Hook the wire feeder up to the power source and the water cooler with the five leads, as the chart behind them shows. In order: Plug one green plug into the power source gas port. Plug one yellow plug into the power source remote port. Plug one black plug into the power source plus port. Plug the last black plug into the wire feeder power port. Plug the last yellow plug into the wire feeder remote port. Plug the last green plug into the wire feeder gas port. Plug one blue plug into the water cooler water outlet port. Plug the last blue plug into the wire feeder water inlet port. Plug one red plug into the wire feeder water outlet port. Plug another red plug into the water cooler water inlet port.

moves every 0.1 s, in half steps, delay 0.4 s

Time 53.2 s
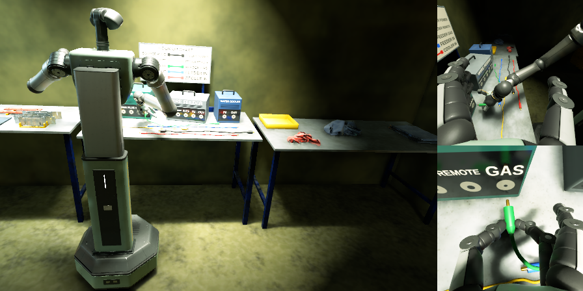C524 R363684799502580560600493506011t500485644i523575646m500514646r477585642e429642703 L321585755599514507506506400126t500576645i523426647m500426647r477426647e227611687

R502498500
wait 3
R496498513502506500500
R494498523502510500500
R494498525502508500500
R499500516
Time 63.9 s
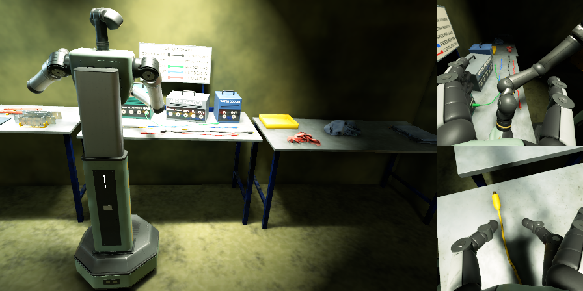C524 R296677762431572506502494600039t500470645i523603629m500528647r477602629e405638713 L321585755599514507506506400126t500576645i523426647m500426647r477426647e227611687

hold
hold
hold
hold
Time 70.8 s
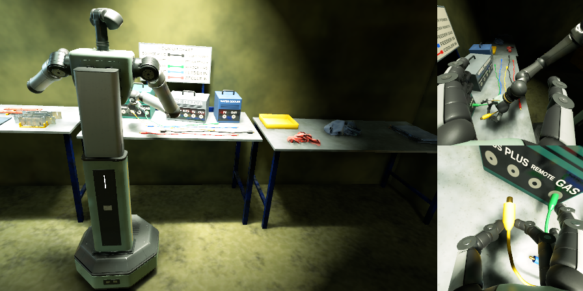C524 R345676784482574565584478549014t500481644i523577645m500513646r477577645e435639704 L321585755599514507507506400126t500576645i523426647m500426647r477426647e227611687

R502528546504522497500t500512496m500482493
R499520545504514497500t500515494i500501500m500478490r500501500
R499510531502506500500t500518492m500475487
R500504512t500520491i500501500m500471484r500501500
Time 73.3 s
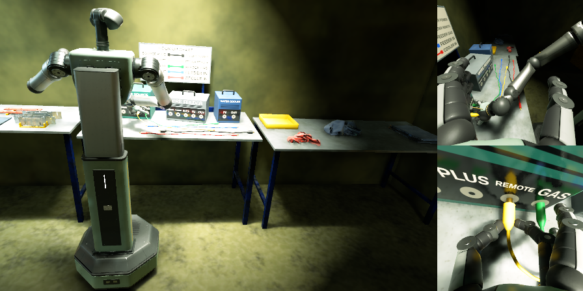C524 R346685804510572569595472516015t500481644i523577645m500513646r477577646e419633718 L321585755599514507506506400126t500576645i523426647m500426647r477426647e227611687

R503498506
R502500514
R501498520t500513495m500480491
R500498524t500516494m500476489r500500499
R500498524t500519492m500473486
R502496522t500521491m500468482
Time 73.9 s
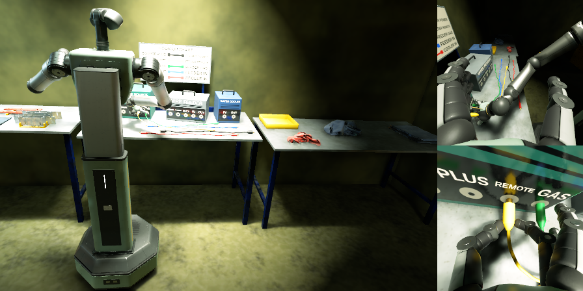C524 R346685805510572569594471516015t500481644i523578645m500514646r477577646e418633718 L321585754599514507506506400126t500576645i523426647m500426647r477426647e227611687

Rt500523489m500465479r500501500e495492509
Rt500526488m500462476
hold
hold
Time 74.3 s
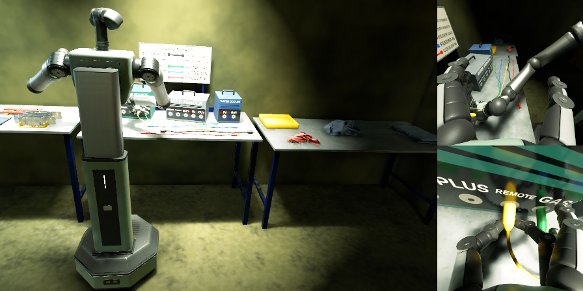C524 R346685807510572569594471516015t500481644i523578645m500513646r477577645e417633719 L321584754599514507506506400126t500576645i523426647m500426647r477426647e227611687

R504498501
R504498489
R504500489
Rt500523489i500499500m500465479r500499500
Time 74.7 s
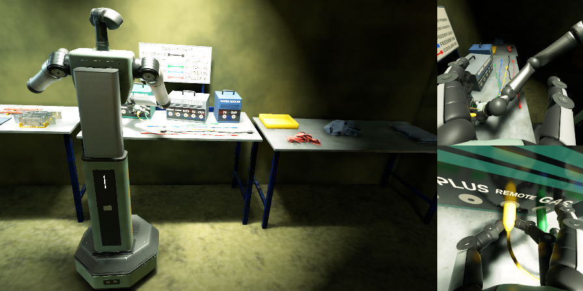C524 R346685807510572569594471516014t500482644i523578645m500513646r477578645e417633719 L321584754599514507506506400126t500576645i523426647m500426647r477426647e227611688

Rt500524489m500464478
R503498491t500525488m500462476
Rt500519492m500470484
R501498496t500507498m500489496
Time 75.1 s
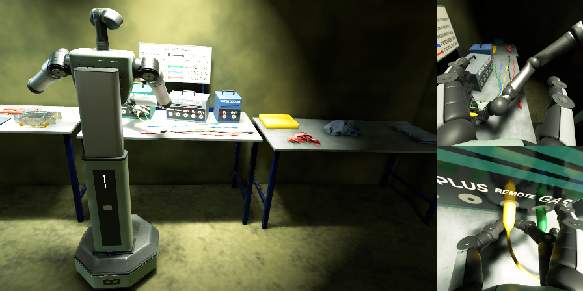C524 R346685807510572569595472516014t500482644i523578645m500513646r477577645e418633719 L320585755599514507506506400126t500576645i523426647m500426647r477426647e227611688

R502498500t500499500m500501500
hold
Rt500499500
Rm500500499
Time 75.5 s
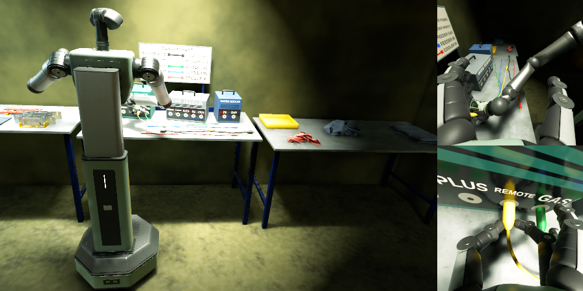C524 R346685807510572569595472516014t500481644i523577645m500513646r477577645e418633719 L321585755599514507507506400126t500576645i523426647m500426647r477426647e227611687

Rt500498500m500502500
Rt500492500i500509496m500509500r500509496
R501494496t500486500i500514493m500514500r500514493
R496470487i500514492m500512500r500517490
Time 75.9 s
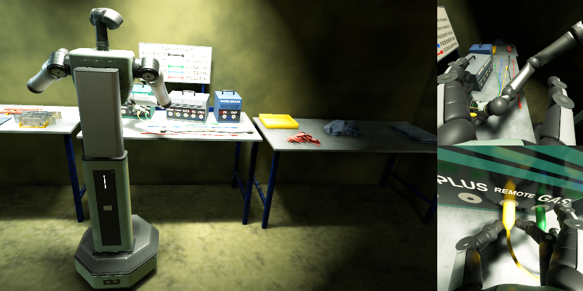C524 R346685807510572569595471516018t500479644i523577645m500515646r477577645e418633719 L321585755599514507506506400126t500576645i523426647m500426647r477426647e227611687

R496448474500498500500t500494500i500513491r500515490
R520456464498484502500t500499500i500512491r500512491
R552476457495470505500t500502500i500509493r500508493
R567486454495464505500i500506496r500505496e584536419
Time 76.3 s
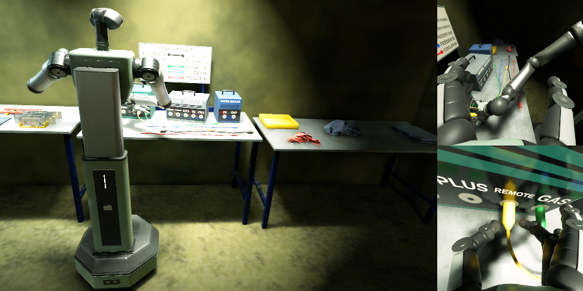C524 R346683806510572569595472516040t500469644i523588640m500526646r477589639e418633719 L321585755599514507506506400126t500576645i523426647m500426647r477426647e227611687

R569488454497462505500i500504497e569534414
R563492455497462505500e550532411
R563498455495462505500e539528416
R564500457495462505500i500502498
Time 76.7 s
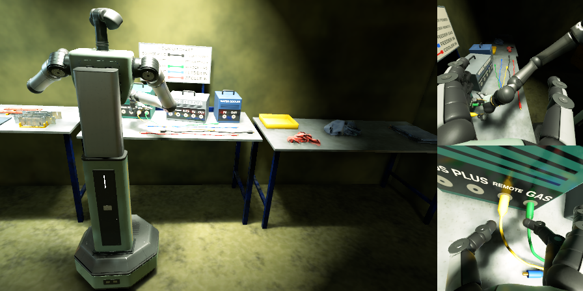C524 R354676797496573568591474534044t500468644i523600631m500529646r477601630e433638708 L321585755599514507506506400126t500576645i523426647m500426647r477426647e227611687

R566500457497464505500
R566498457495464505500
R566498457495462505500
R566498457495462505500
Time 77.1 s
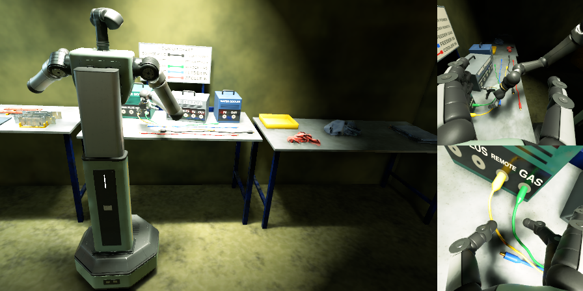C524 R367675788475575562578478559043t500469644i523601631m500529646r477602629e443643690 L321585755599514507506506400126t500576645i523426647m500426647r477426647e227611687

R564498457495462505500i500502498
R562498459495462505500
R562498459495462505500
R562498459495462505500
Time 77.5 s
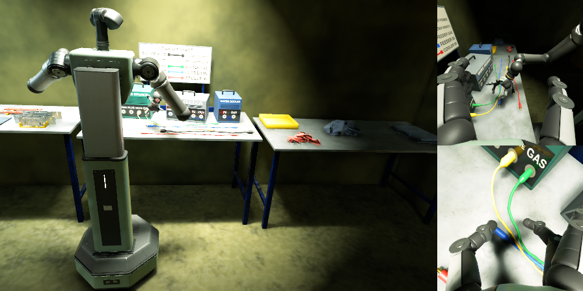C524 R381675778457575550559482578043t500469644i523601630m500529646r477602629e457637682 L321585755599514507506506400126t500576645i523426647m500426647r477426647e227611687

R562496459495464505500
R564498457495462505500
R562500457495462505500e540444511
R562504457495462505500e544430521
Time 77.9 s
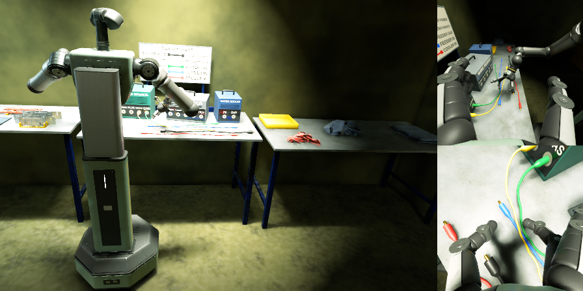C524 R395675768442575533535487593043t500469644i523601631m500529646r477602629e469628679 L321585755599514507506506400126t500576645i523426647m500426647r477426647e227611687

R562506459494462503500e539428526
R560512460494464503500e526438532
R558516460497466505500e515450532
R536510474498478502500e506474521
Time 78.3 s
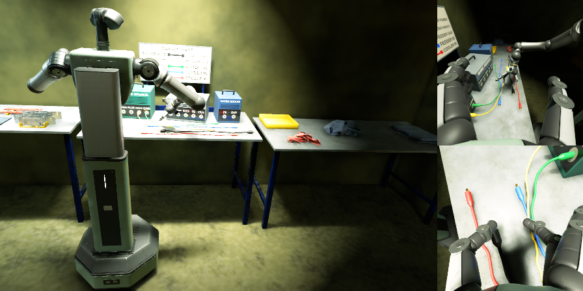C524 R408676759433573512508491599043t500469644i523601631m500529646r477602629e479615680 L321585755599514507506506400126t500576645i523426647m500426647r477426647e227611687

R512502488
hold
hold
hold
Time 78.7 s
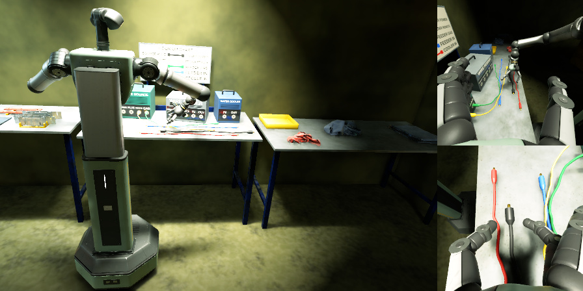C524 R420679751431572495485493599043t500469644i523601631m500529646r477602629e483604685 L321585755599514507507506400126t500576645i523426647m500426647r477426647e227611687

R498498498
R498498498
R496498499
hold
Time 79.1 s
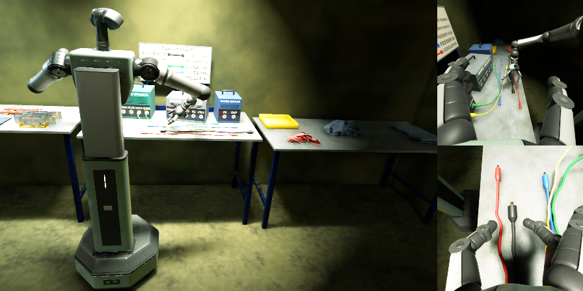C524 R420679751431572494485493599043t500469644i523601631m500529646r477602629e483604685 L321585755599514507506506400126t500576645i523426647m500426647r477426647e227611688

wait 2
R478528502499500504500e487514516
R459560507497502507500e472534527
R459568507499502504500
R474560504500500502500
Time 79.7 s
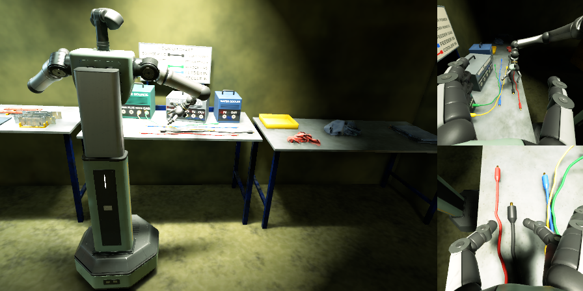C524 R419679751431572494485493599043t500469644i523601631m500529646r477602629e483605686 L321585755599514507506506400126t500576645i523426647m500426647r477426647e227611688

R488546500
R495530497
R501516492
R502510489
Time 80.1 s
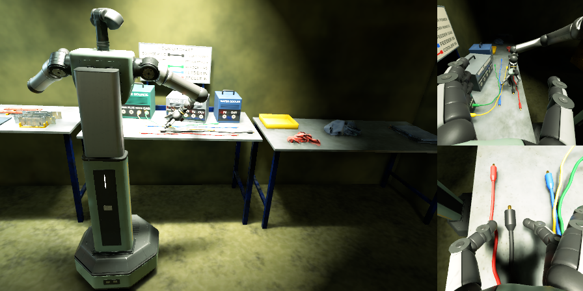C524 R412691753428569493485494599043t500469644i523601631m500529646r477602629e477612690 L321585755599514507507506400126t500576645i523426647m500426647r477426647e227611687

hold
Rt500499501
Rt500499501
hold
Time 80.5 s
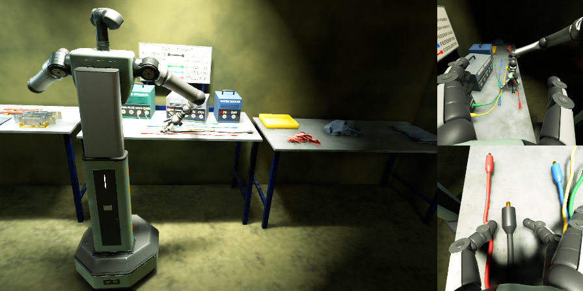C524 R411697752428569493485494599043t500469644i523601631m500529646r477602629e476614690 L321585755599514507506506400126t500576645i523426647m500426647r477426647e227611687

Rt500501501i500502498m500499501
R499498496t500504500m500496500
R499496496t500505500
R500496498t500505500m500495500
Rt500505500m500495500
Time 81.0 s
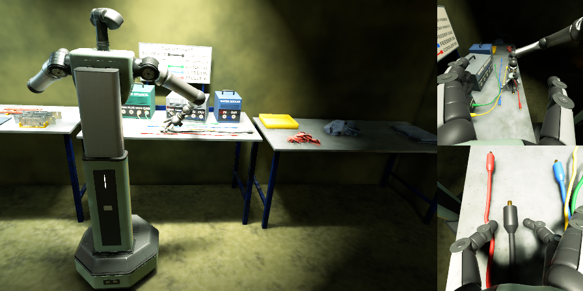C524 R411697752428569493485494599042t500470645i523601631m500529646r477602629e476614691 L321585755599514507506506400126t500576645i523426647m500426647r477426647e227611687

Rt500505500m500495500
Rt500505500m500495500
Rt500505500m500495500
R500500498t500505500m500495500
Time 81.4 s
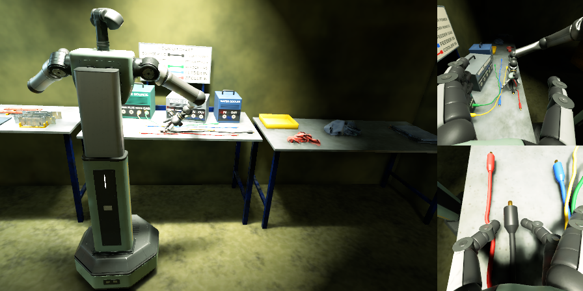C524 R411697752428569493485494599033t500474645i523600631m500525646r477602629e476614690 L321585755599514507506506400126t500576645i523426647m500426647r477426647e227611687

R500502498t500505500m500501500
Rt500505498i500502498m500492497
Rt500515494i500499500m500475490r500496503
Rt500524488i500497503m500462480r500494505
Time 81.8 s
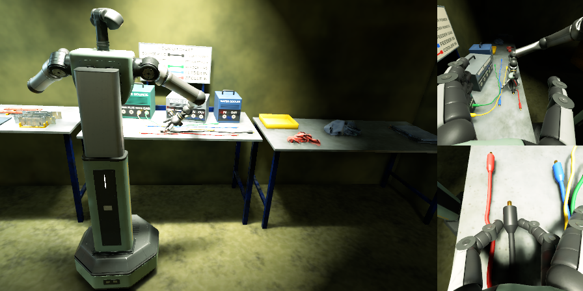C524 R411697752428569493485494599022t500480645i523600631m500520647r477602629e476614690 L321585755599514507506506400126t500576645i523426647m500426647r477426647e227611687

Rt500527486i500495504m500459476r500494505
R499498496i500495504m500460477r500494505
R499490496i500494504r500494505
R500482498r500493505
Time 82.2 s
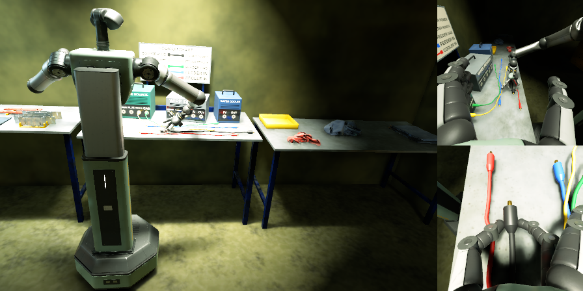C524 R411697752428569493485494599019t500482644i523597634m500518646r477599632e476614690 L321585755599514507506506400126t500576645i523426647m500426647r477426647e227611687

R498470498i500496503r500493505
R498460498i500495503
R498452498r500496503
R500450498i500498501r500498501
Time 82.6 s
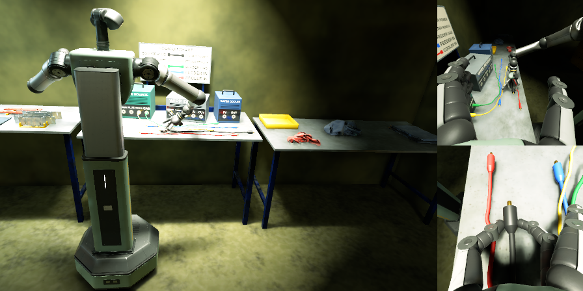C524 R411695752428569493485494599018t500483644i523590639m500518646r477593637e477614690 L321585755599514507506506400126t500576645i523426647m500426647r477426647e227611687

R500468498500500502500i500498501
Ri500497501r500501499
hold
Ri500497502
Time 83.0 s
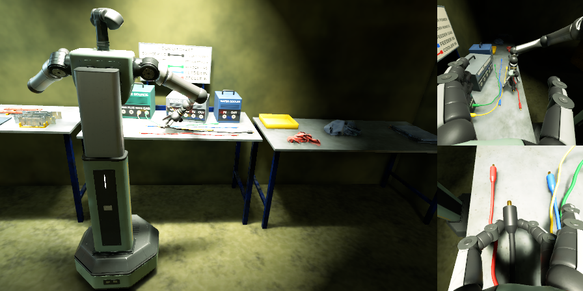C524 R411686752428569493485494599018t500483644i523586642m500518646r477588641e480609688 L321585755599514507506506400126t500576645i523426647m500426647r477426647e227611687

R494494499500502500500i500496502
R473478509502516498500
R452464518503530495500i500499500
R440456520505536495500i500499500
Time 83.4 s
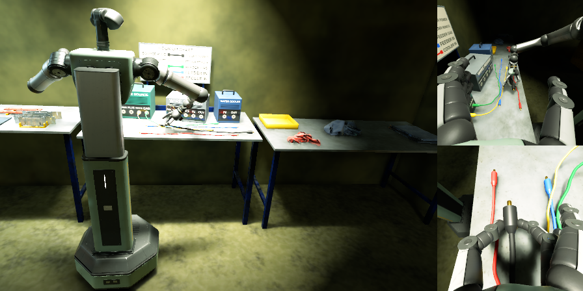C524 R411685752428569493485494599018t500483644i523583643m500518646r477584643e480609688 L321585755599514507506506400126t500576645i523426647m500426647r477426647e227611687

R439454522505536495500i500498501
R439458524505538495500
R437466525505538495500
R435474523503538495500
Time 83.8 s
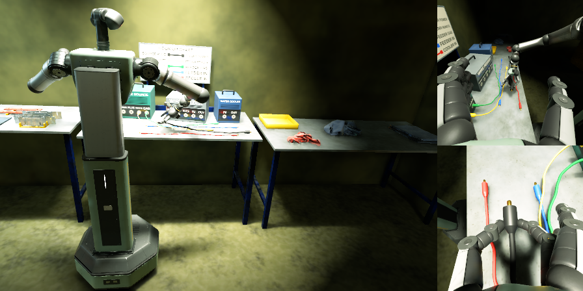C524 R405680755429570505500493600018t500483644i523580644m500518646r477584643e481609685 L321585755599514507506506400126t500576645i523426647m500426647r477426647e227611687

R434478527506538497500
R432488528506536497500
R429494526503536495500
R427498526503536495500
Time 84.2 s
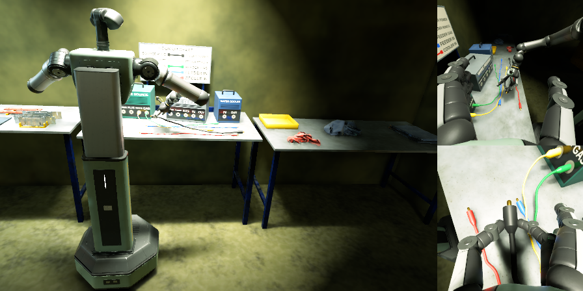C524 R391672761437573526527489596018t500483644i523578645m500518646r477584643e481611681 L321585755599514507506506400126t500576645i523426647m500426647r477426647e227611687

R427500526505536493500
R425500527505538493500
R426498529505538495500
R426502529505538495500e410544533
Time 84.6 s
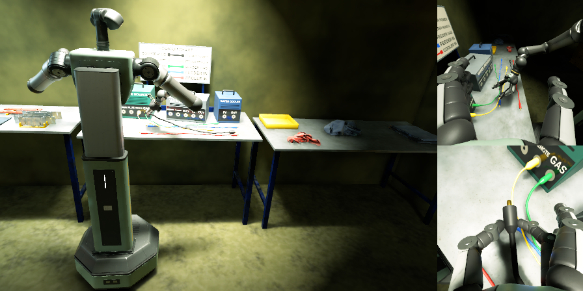C524 R375670769450573546555485582018t500483644i523578646m500518646r477584643e468626686 L321585755599514507506506400126t500576645i523426647m500426647r477426647e227611688

R428504528505538493500e420526544
R428506528505536493500e428502567
R426508531503536495500e430480589
R426508533505538495500e421466598
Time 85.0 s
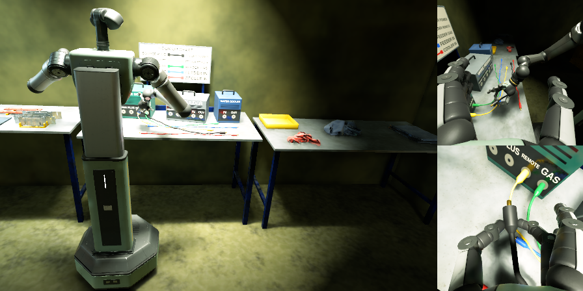C524 R359670776468573561575481563018t500483644i523578646m500518646r477584643e449638693 L321585755599514507506506400126t500576645i523426647m500426647r477426647e227611687

R428510532505538493500e406466591
R434514531505536493500
R443518534505534495500
R460532539504530497500
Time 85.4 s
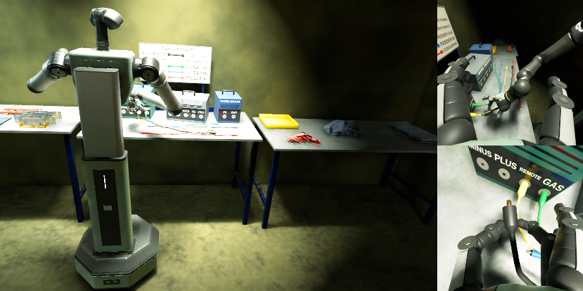C524 R343672784489572568589477539018t500483644i523578646m500519646r477584643e433636710 L321585755599514507507506400126t500576645i523426647m500426647r477426647e227611687

R481546542504524497500
R495540541502516498500e439500500
R500526536500510500500
R501512520
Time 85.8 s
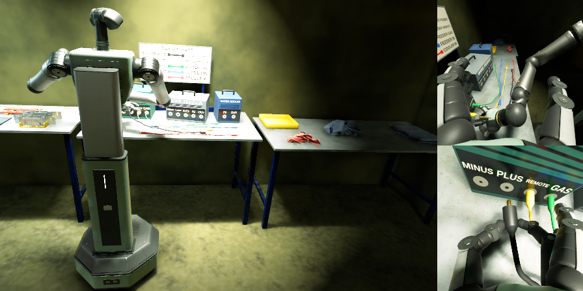C524 R331677792510570571595472515018t500483644i523578646m500519646r477584643e412630722 L320585755599514507506506400126t500576645i523426647m500426647r477426647e227611687

hold
hold
hold
hold
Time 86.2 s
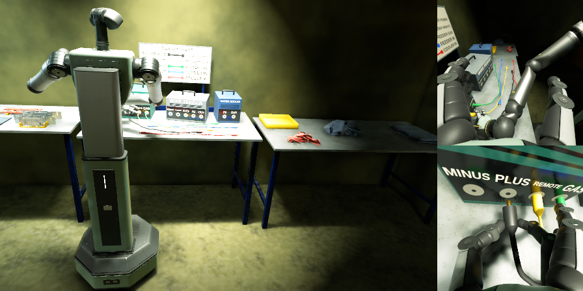C524 R329684800517570570596471506018t500483644i523578646m500519646r477584643e402630723 L321585755599514507506506400126t500576645i523426647m500426647r477426647e227611687

hold
R504498497
R506498497
R506498497
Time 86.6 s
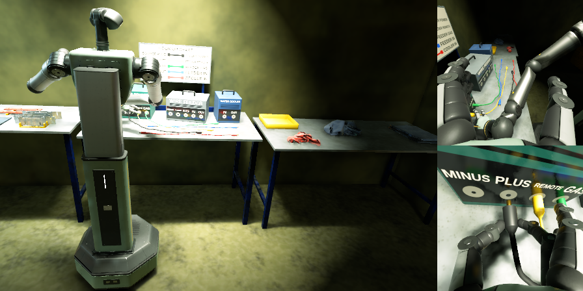C524 R329683800516570570596471507018t500483644i523578646m500519646r477584643e403630723 L321585755599514507506506400126t500576645i523426647m500426647r477426647e227611687

hold
hold
R497500509496508499500
R494502515492512499500
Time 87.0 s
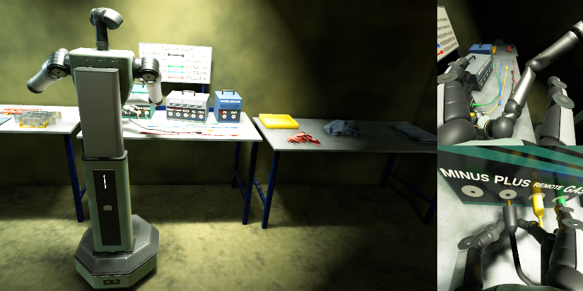C524 R330684800516570570596471507018t500483644i523578646m500519646r477584643e403630722 L321585755599514507506506400126t500576645i523426647m500426647r477426647e227611687

R495500509
R502498500498504500500t500525488m500460476
R504496497500502500500
hold
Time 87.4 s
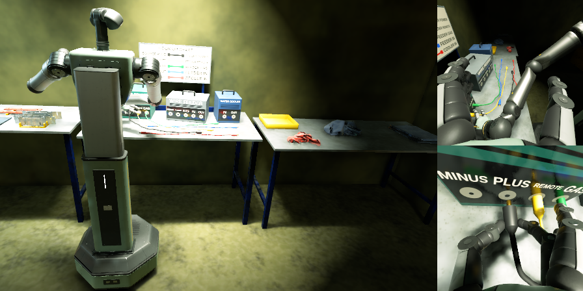C524 R329684802519572567596471503018t500483644i523578646m500519646r477584643e399630722 L321585755599514507506506400126t500576645i523426647m500426647r477426647e227611687

hold
hold
R500498502
R503496506
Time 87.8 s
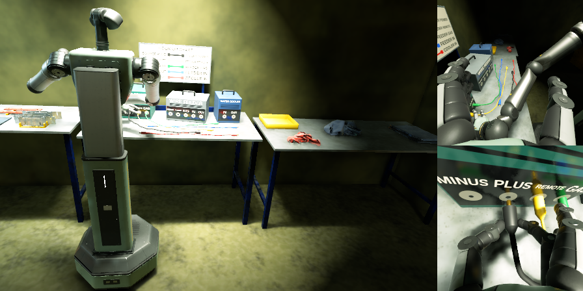C524 R329684802520572566596471502018t500483644i523578646m500519646r477584643e398630722 L321585755599514507506506400126t500576645i523426647m500426647r477426647e227611687

R504496510
R504498510
R501498506
hold
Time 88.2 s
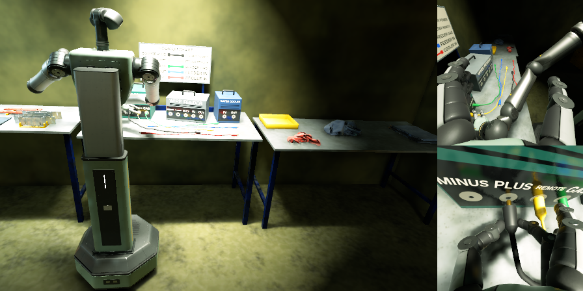C524 R329684803520572566596471502018t500483644i523578646m500519646r477584643e397630722 L320585755599514507506506400126t500576645i523426647m500426647r477426647e227611687

hold
R503498506
R502498514
R503498518
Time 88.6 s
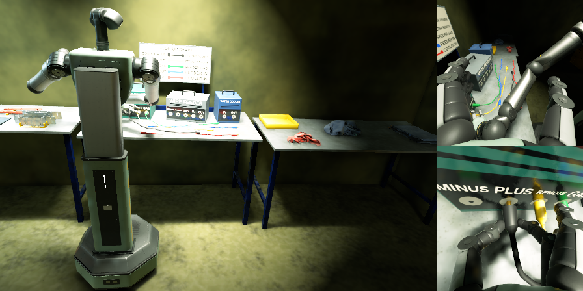C524 R329684805520572566596471502018t500483644i523578646m500519646r477584643e396629722 L321585755599514507506506400126t500576645i523426647m500426647r477426647e227611687

R503498518
R502498524
R502498526
R504500522
